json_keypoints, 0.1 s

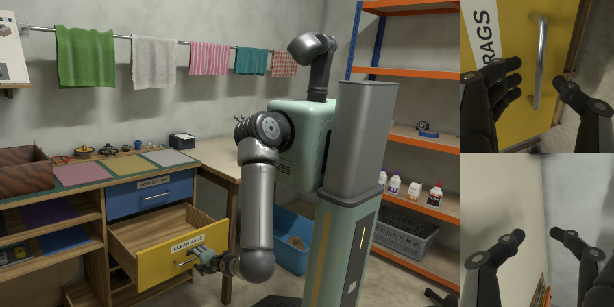R 699 -284 889, 93 -1 -36, 36 -1 93, 31, tips 0 -25 145, 23 102 129, 0 24 147, -23 103 129. L 384 222 481, 91 2 -41, -41 -1 -91, 39, tips 0 29 145, 23 -28 147, 0 -28 147, -23 -28 147. Base. Camera -523 860 1286, 72 -63 -29, -65 -76 6
{"right": {"points": [586.7, -283.2, 932.4, 689.3, -283.8, 865.0, 707.8, -284.3, 912.9], "thumb": [0.0, -25.3, 145.3], "index": [23.0, 102.3, 128.8], "middle": [0.0, 23.7, 147.0], "ring": [-23.0, 102.7, 129.0]}, "left": {"points": [274.8, 219.3, 529.9, 371.9, 221.9, 453.5, 396.3, 222.3, 507.6], "thumb": [0.0, 29.3, 145.0], "index": [23.0, -27.9, 146.6], "middle": [0.0, -27.8, 146.6], "ring": [-23.0, -28.2, 146.9]}, "base": [0.0, 0.0, 0.000]}

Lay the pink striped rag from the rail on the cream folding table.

{"right": {"points": [586.7, -283.2, 932.4, 689.4, -283.8, 865.2, 707.9, -284.3, 912.8], "thumb": [0.0, -25.6, 145.3], "index": [23.0, 102.4, 128.7], "middle": [0.0, 24.0, 146.9], "ring": [-23.0, 102.9, 128.8]}, "left": {"points": [267.2, 219.5, 533.3, 364.2, 222.1, 456.7, 388.8, 222.4, 511.2], "thumb": [0.0, 29.6, 144.9], "index": [23.0, -28.1, 146.6], "middle": [0.0, -28.3, 146.5], "ring": [-23.0, -28.4, 146.9]}, "base": [-0.1, 0.0, 0.000]}
